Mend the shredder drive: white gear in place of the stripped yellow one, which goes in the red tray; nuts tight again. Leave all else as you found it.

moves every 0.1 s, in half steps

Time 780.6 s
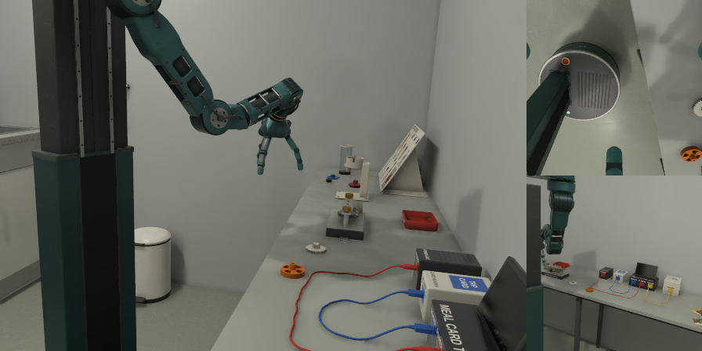C511 R512560608502600502552501415148t500416653i573542653m427542653e468520555

hold
R497504482499500497500t500506500i495497500m505497500
R491512453499502495500t500512500i490494500m510494500
R484522421497504489500t500511500i490494500m510494500
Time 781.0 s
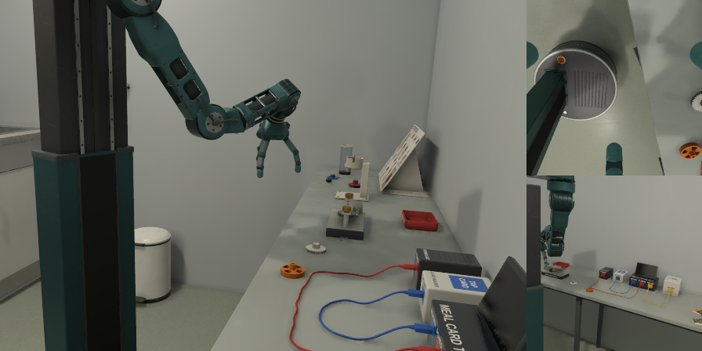C511 R511562601505600501551499414134t500425653i565538653m435538653e466522552

R479528393497504485500t500509500i491495500m509495500
R474532378496504484500t500506500i491495500m509495500
R475534376496504484500t500505500i491495500m509495500
R476536375496504484500t500505500i491495500m509495500
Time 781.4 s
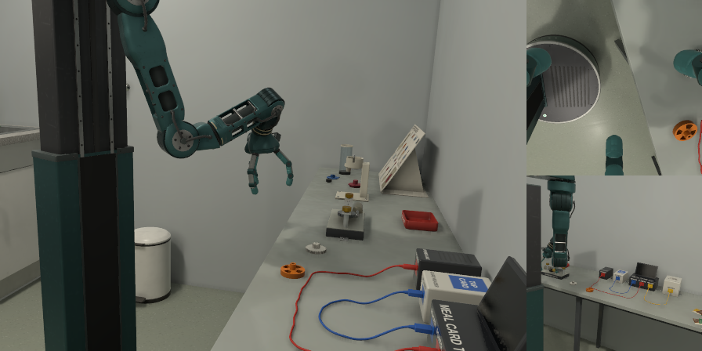C511 R506569575518598499548491413111t500433653i554531653m446531653e450532537

R477536377494504483500t500507500i491495500m509495500
R477534377493506484500t500508500i496498500m503498500
R475534376493506484500t500508500i496498500m504498500
R476534375494504483500i500500499m500500499
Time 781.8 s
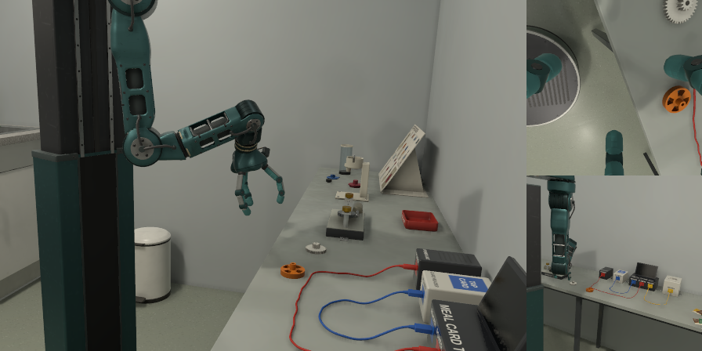C511 R501577548529595495543482412096t500443653i548528653m452528653e431536527

R478536376494504483500t500510499i481489497m519489497
R477536377494506483500t500499500i498499500m502499500
R477534377494506483500t500501500
R473526375494508483500
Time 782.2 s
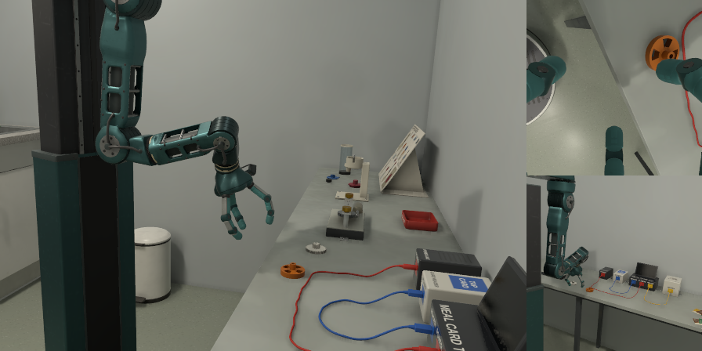C511 R496583521542591491537474411087t500446653i544525653m456525653e417536528

R469518375492514482500
R461504377490522482500
R452490379490528482500
R448476384490534482500
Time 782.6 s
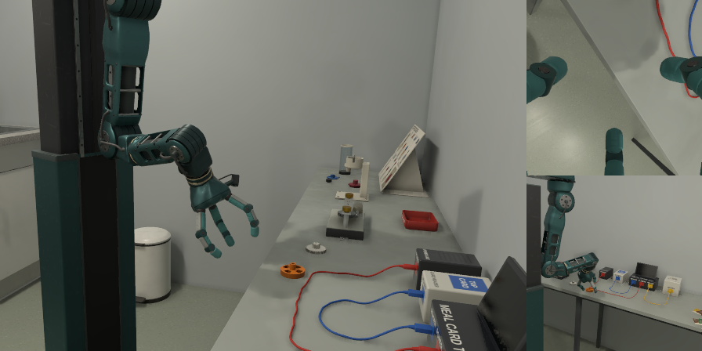C511 R487583494551583478517465408089t500446653i546526653m454526653e414535537

R443466388488538481500
R441460391487540483500
R442458394489542484500
R443456392490542482500
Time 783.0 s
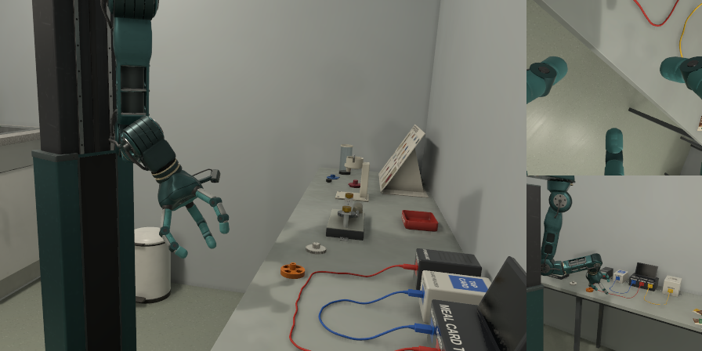C511 R474574471552574457485458410089t500447653i546526653m454526653e420535542

R441456391490542482500
R441456391490542482500
R440458393490542482500
R441458396490542482500
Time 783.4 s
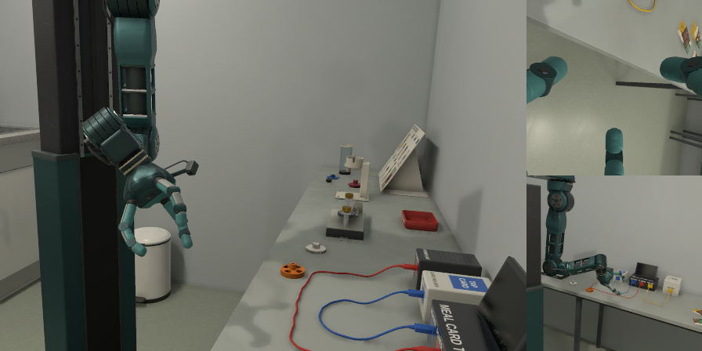C511 R460564447545563437453457423089t500447653i546526653m454526653e426536535

R440458397490542482500
R442458408493544480500
R445462428499548478500
R449468452504550477500
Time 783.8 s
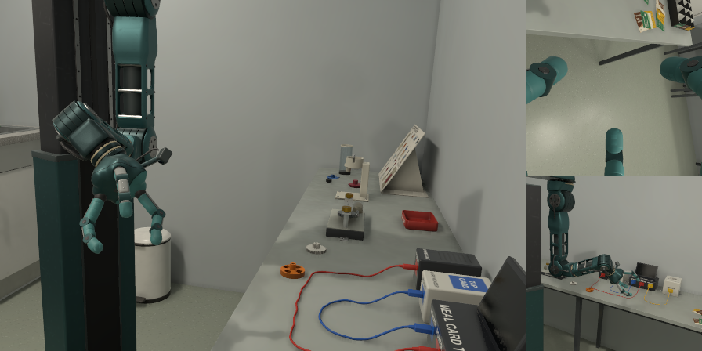C511 R447555428530555422424465446089t500447653i546526653m454526653e427536526

R453472473510550476500
R457476486512550475500
R463478497515550474500
R463482504516548472500
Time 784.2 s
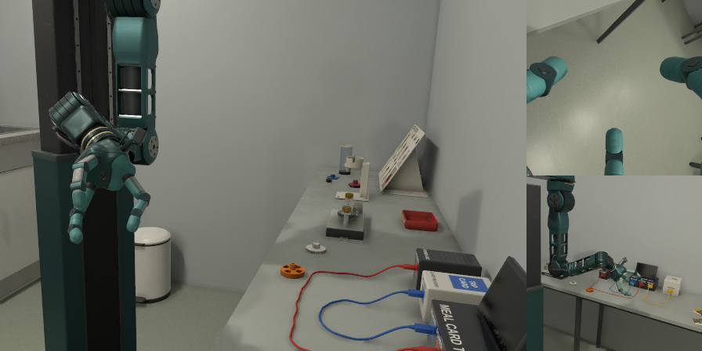C511 R437550425511560421404486476089t500447653i546526653m454526653e427536527

R464484509518546473500
R465484512518546473500
R466486515520548474500
R468486516520548474500
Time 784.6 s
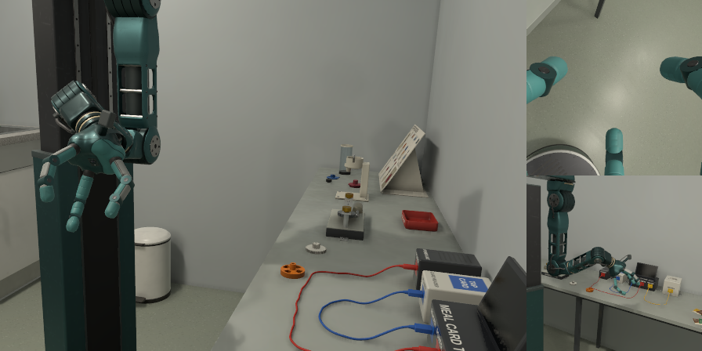C511 R429547428497570429401507511089t500447653i546526653m454526653e427536529

R468486516520546474500
R467486518519546472500
R467486518519546472500
R466486515521546473500
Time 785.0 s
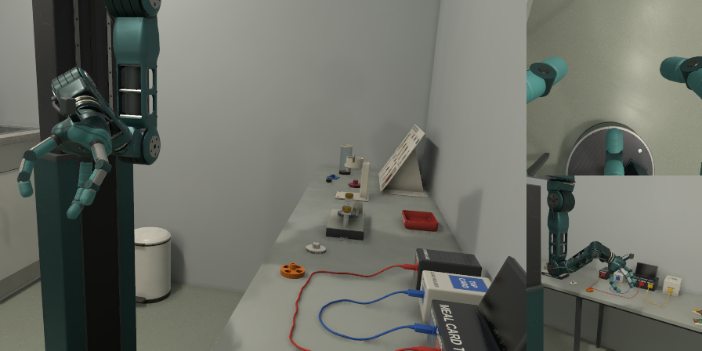C511 R422544433490581442414523546089t500447653i546526653m454526653e427536529

R466486515521546473500
R468498516520546474500
R470518515519542476500
R480540511512530484500
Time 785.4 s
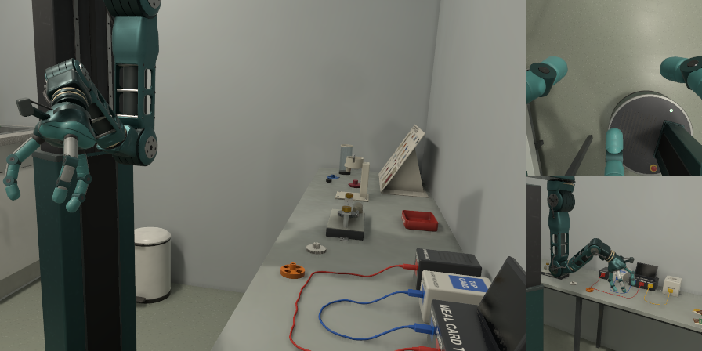C511 R415546436490590457439528574089t500447653i546526653m454526653e426536525

R490558506506514494500
R498548503
R501522503
R500504500
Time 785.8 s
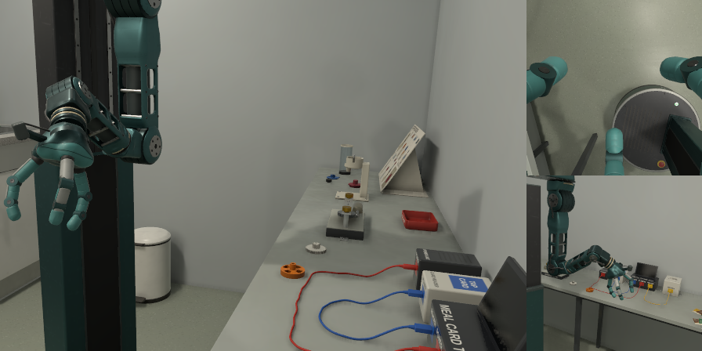C511 R414554437490591459442528576089t500447653i546526653m454526653e428536530

hold
hold
hold
hold
B499500504
